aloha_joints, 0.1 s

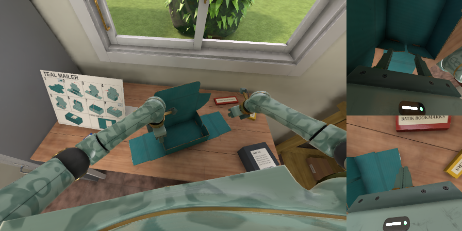R joints 19 55 -36 89 69 -63 28, 458 -402 64, 36 8 -93, 18 -98 -1, 0. L joints 42 7 -65 85 78 -118 23, 393 7 88, 0 0 -100, -98 -18 0, 59. Torso joints 427. Base. Head -10 56. Camera 108 -12 671, 55 -10 -83, -17 -98 0
[0.734, 0.128, -1.141, 1.480, 1.354, -2.059, 0.401, 0.54, 0.331, 0.956, -0.622, 1.552, 1.207, -1.104, 0.488, 0.00, 0.427, 0.000, 0.000, 0.000, -0.176, 0.983]

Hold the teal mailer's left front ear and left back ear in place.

[0.719, 0.125, -1.153, 1.466, 1.324, -2.032, 0.390, 0.55, 0.323, 0.938, -0.622, 1.493, 1.193, -1.054, 0.438, 0.05, 0.426, 0.000, 0.000, 0.000, -0.175, 0.983]
